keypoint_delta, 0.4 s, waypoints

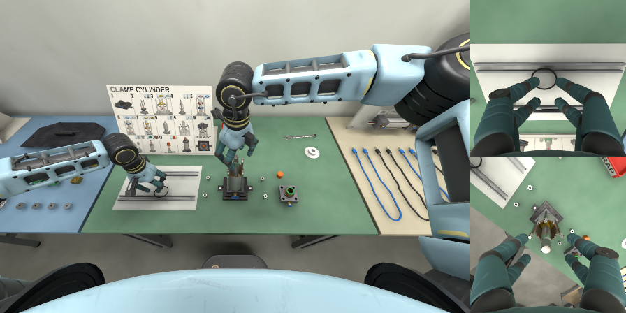R 7 390 281, 2 100 0, 72 -1 69, 57, tips 19 -36 131, 19 36 131, -19 36 131, -19 -36 131. L -302 557 264, 0 100 -1, -100 0 2, 23, tips 18 20 131, 19 -20 131, -19 -19 131, -19 19 131. Base. Head 0 54. Camera 622, 0 81 58, 100 0 0

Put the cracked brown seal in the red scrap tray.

R499574499493499499499500505t500499500i500500500m500501500r500499500 L501500500505499500496499500i500501500m500500500r500499499 B500500500
